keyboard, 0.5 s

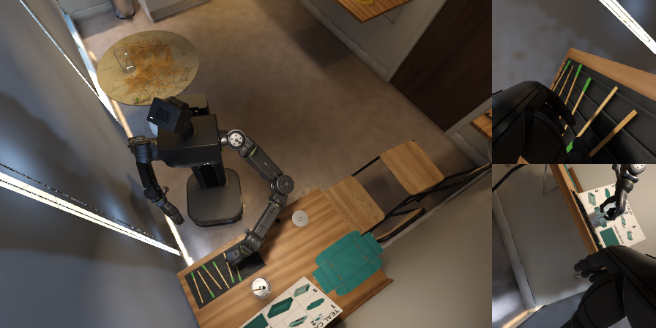R -399 1408 325, 10 89 -44, 83 -32 -45, 81, tips 13 -10 103, 18 89 104, 3 90 105, -11 90 102, -24 88 86. L -59 1321 95, 6 96 -26, 95 3 32, 8, tips 15 -25 91, 15 -54 91, 5 -36 62, -9 -33 56, -18 -33 50. Base. Camera 2205, 0 91 42, 100 0 0

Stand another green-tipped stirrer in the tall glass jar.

L> f8 l1 x1
